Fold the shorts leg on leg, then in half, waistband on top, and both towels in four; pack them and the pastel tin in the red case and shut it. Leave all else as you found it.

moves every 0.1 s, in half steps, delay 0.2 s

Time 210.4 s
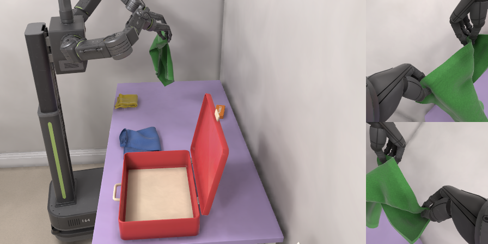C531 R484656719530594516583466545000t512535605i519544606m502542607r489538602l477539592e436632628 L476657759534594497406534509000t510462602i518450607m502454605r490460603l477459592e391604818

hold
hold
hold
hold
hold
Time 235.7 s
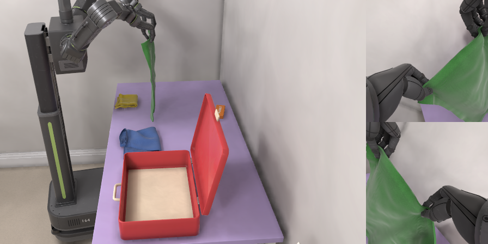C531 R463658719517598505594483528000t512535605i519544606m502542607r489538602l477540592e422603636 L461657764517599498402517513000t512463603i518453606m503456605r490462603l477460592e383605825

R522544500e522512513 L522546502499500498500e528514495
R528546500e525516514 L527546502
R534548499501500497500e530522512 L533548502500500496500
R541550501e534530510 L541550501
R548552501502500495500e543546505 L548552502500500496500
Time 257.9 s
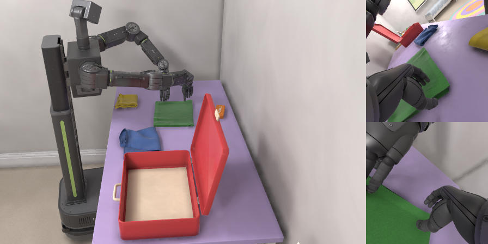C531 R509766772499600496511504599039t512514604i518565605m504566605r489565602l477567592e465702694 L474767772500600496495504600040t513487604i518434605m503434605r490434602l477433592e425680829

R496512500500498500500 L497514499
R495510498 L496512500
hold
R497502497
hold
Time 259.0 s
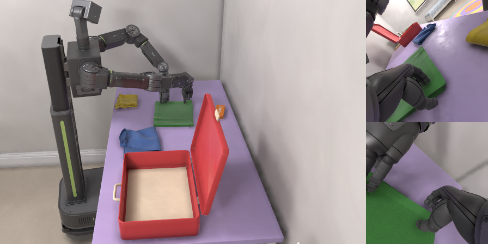C531 R509770772499600496510504599039t512514604i518565605m504566605r489565602l477567592e464704695 L474770772501600493495507600040t513487604i518434605m503434605r490434602l477433592e424685830

R499506496
R499506496 L499504498
R497506497 L499504498
R497506499 L499504498
R497506499t500499500
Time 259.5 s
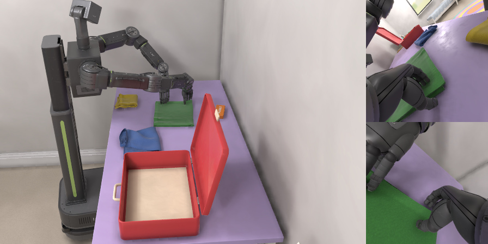C531 R509771772499600496510504599039t513514604i518565605m504566605r489565602l477567592e464705695 L474771772501599490496510599040t513487604i518434605m503434605r490434602l477433592e423687831

Rt500501500i500498500m500498500r500498500l500499500 Lt500498500i500502500m500502500r500502500l500502500
R496504495t500506500i500497500m500499500r500495500l500495500 L499502496t500493499i500503500r500506500l500505500
R497502493t500501500i500499500m500499500r500498500l500499500 L497502493t500498500i500501500r500501500l500501500
R496502491t500503500i500499500r500496500l500495500 L499502492r500504500l500503500
R496502491t501514498i500492499m500496500r500496500l500496500 L498500490t501490499i500505500m501503500r500504500l500503500
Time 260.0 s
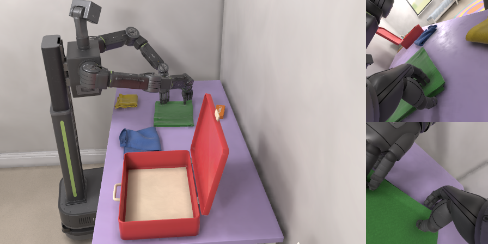C531 R509772771499600495510505599036t512515604i518563605m504565605r489562602l477564592e464706696 L474772772501599490496510599034t513483604i518436605m503436605r490438602l477436592e423688831

R497502488t502526493i500486497m500492498 L498500490t502477494i500512498m501506499l500504500
R497504488t503531489i499483496m500490498r500497500l500497500 L498502490t503469488i500517496m501509498r500503500l500503500
R498502490t503525490i499486496m500490498r500496500l500495500 L499502492t503476490i499516496m500509498r500504500l500505500
R497502493i500489497m500492499r500495500l500494500 L499502492t502486494i499512497m500507499r500505500l500505500
R496500491t501513494i500487496m500493499r500494500l500494500 L499502492t501487494i499512497m500506499r500504500l500505500
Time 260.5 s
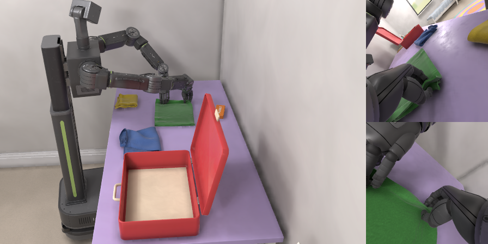C531 R509773770499600496510504599003t514538599i517552604m503555603r489557602l476559592e464706693 L474772770501599490495510599003t514462599i518446603m504445603r490443602l477441592e424688830

R498502490t502514493i499486495m500493498r500495500l501495500 L498502490t502485493i500514496m500506499r500504500l500505500
R497502488t501515493i499485495m500493498r500496500l501496500 L500502489t502484492i500514495m500506498r500504500
R497502488r500497500l500497500 L500502489i500515495m500506498r500504500l500503500
R497502488t502516493i500484495m501493498r500497500l500497500 L498502490t502483491m500506498l500503500
R498504490t502516492i499483494r500497500 L499502492
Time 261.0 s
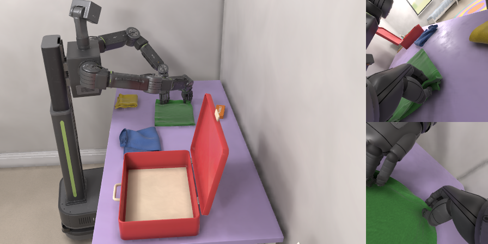C531 R509773769499600496510504599000t514539599i518552605m503551604r489550603l477551592e465705692 L474772769501599490496510599001t514462600i517447604m503449603r490450602l476448592e425688829

Rt502517491m501492497r500497500l500498500 Li499516494m500506498r500501500
Ri499481493r500497499l500498500 Lt502482490r500501500
Rt502518491m500492497 L499504496m501506498l500501500
Rt502518490 Lt503481490r500501500
Rm500491497l500499500 Li500517494m501506498r500501500
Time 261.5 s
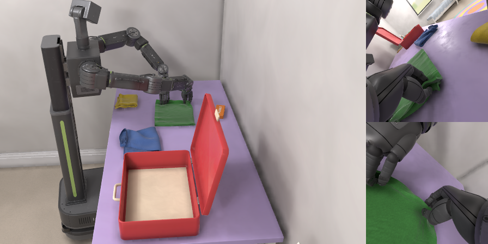C531 R508772768500600496510504599000t515539600i519551605m504550605r489546602l477548592e465705691 L474772768501599490496510599001t514462600i517447605m503450604r490452602l476450592e425688829

Ri497481492m500491496r501498500l500498500 Lr500501500
Rt501519490 Lm500507498
R498504494 Lr500502500l501501500
Rr500499500 Lt502480489
Rt501519489i497480492m501491496 Li500517493m500507497
L499504498
hold
Rr500499500l500499500
Rt501520489m500491496
R499502496 L497500499
R498494494502500499500 L497492497
R499486492506500498500i497479492 L499484496503500501500
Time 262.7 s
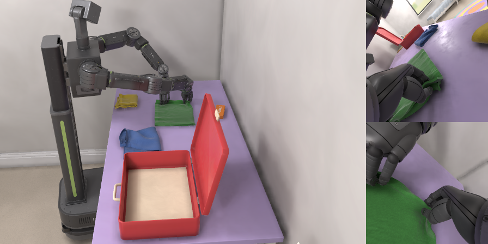C531 R508772768499600496510504599000t515540601i519551606m504549605r490543602l477545592e465705690 L474772768501599490495510599000t515462601i519448605m503450604r490453602l477452592e425688829

R498476490508500499500 L498476494
R497468488510500498500m500490495r500499500 L498468490504500500500
R498464484510500498500t501520489m500491496l500499500 L496464484l500501500
R498462479510500498500m501491496r500498500 L498462479504498500500
R498460473511498500500t501520488 L499460475504498500500
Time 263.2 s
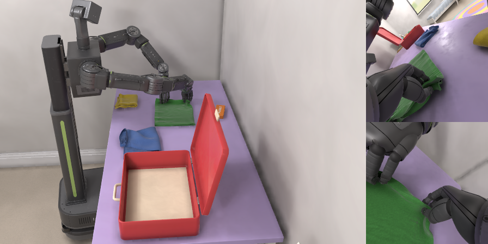C531 R509769767500600500510500599000t515541601i524549606m503547605r490543602l477544592e466703685 L474768767501600491495509599000t515462601i519448605m503451604r490454602l477452592e425683828

R499456466513498499500m501491496l500499500 L498458468504498500500
R498456458513500499500 L498456462505500502500
R498456451514500499500 L499456453505500502500
R498458445514500499500t501520488i493481492e497488426 L498458445505498502500i497518493
R499460438514500499500e493490423 L499460438504498500500
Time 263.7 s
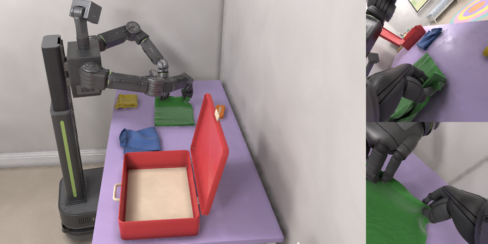C531 R509761761501600508510492599000t516541601i524549606m503547605r490541602l476543592e468701673 L474760761500600494494506600000t515462601i519448605m503451604r490454602l477453592e427675824

R498462430514500499500i495480491e490496420 L500464434504498500500t502479489r500501500
R498466425515500500500t504520488e485504418 L497468428506498500500m501507498
R499470421517500500500i499479490e480510417 L497472422506498500500
R498478419517498500500r500499500e475514420 L498476419506498500500t503479488i500520492r500501500l500501500
R499484416517500500500m501491495 L498484419509498501500m501508497r500502500
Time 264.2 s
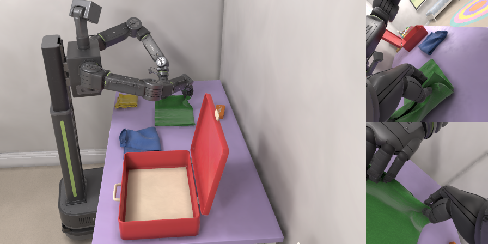C531 R509753748502598519510481598000t514541601i520550606m503547605r490541602l476543592e465700656 L474753749499600498493502600000t514462601i516447606m503451604r490454602l477453592e432667814

R499492416516500498500 L498490419513498501500t503478488e528478418
R498498419518500497500 L497498422515498500500e527486416
R500504423519500499500i497479491 L498504425515498500500e524496419
R500510429519500499500 L498510430513498501500e522504425
R500516435517500500500 L497516437513498501500l500501500e520510430
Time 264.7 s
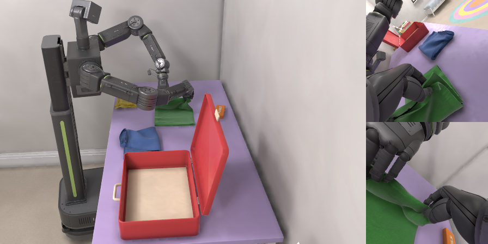C531 R509750732504595531509469595000t514541601i519550606m502547605r490540602l476543592e459704640 L474750733499600506492494599000t513462602i514447605m503452605r490455603l477454592e437662798

R499522442516500498500 L497520443513498501500e519516434
R497526449516500498500 L495524450513498501500e518522441
R498528458516500498500 L496528458513498499500e515526451
R499530464514500499500 L498530467513498499500e515532455
R500532472514500499500 L498530473511498500500t504477487e511530463
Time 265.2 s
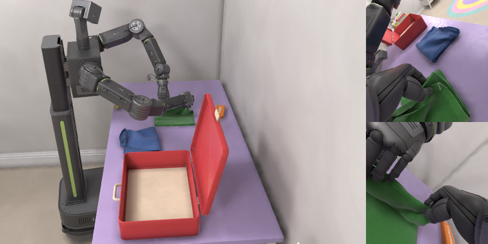C531 R509754720505591542508458590000t513541601i518550606m502546605r490540602l476543592e452711633 L474754720497599516491484598000t513462602i514447605m503452605r489455603l477455592e441664785

R500532478513500499500 L496530480511500500500e509528468
R499530486513500499500 L497530486509500501500e508526471
R498528490511500500500 L496528491509500501500e508526476
R498526494510500498500 L498526494509498501500e506526483
R499522496 L497522497
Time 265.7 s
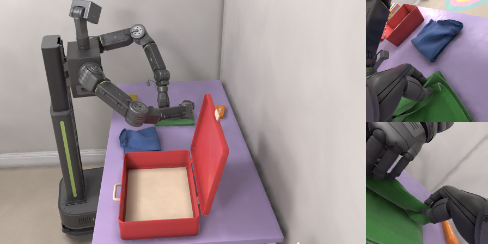C531 R509761715505586551508449586000t513541601i518550606m502546605r490540602l476543592e449717632 L474760716497597524490476597000t513462602i514448605m503452605r489455603l477455592e443669778

hold
R498504501502500499500 L496506501502500499500
hold
hold
L497500503
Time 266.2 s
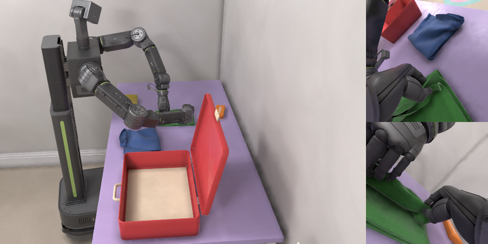C531 R509764714506584554508446584000t513541601i518550606m502546605r490540602l476543592e448720632 L474764715496596527490472596000t513462602i514448605m503452605r489455603l477455592e443671776

hold
R497504499 L496506500
R498510494 L495514498e505524502
R497512493e496516506 L495516493e504528500
R499510492e494518507 L498514494e505528502
R498506494t502513493i498484493m502495497r500503500l500502500 Lt502484492i502517494m500504498r500499500l499497500
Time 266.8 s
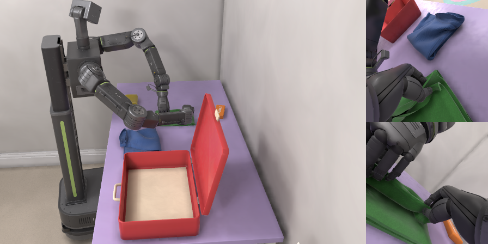C531 R509765713506584554507446584000t513541601i518550606m502546605r490540602l476543592e447721632 L474765714496596528490472596000t513462602i514448605m503452605r489455603l477455592e443674776

Rt500497500i499495497m501503499r500507500l499509500 L496504500t501500499i502507497m500498499r500493500l500495500
Rt500484504i500504499m501508500r500516501l500512500 L496502501t500513502i502499499m500493500r500493499l500492500
Rt499481504i500505499m501509500r500512500l501512500 Lt499515503i503497500m500493501r500493499l499491500
Rt500482503i499504499m501508501l501507500 Lt499514502i503496500m500494501r500494500l500493500
Rt500491501m501506501r500502499 Lt500506501i501497501m500498501r500496500
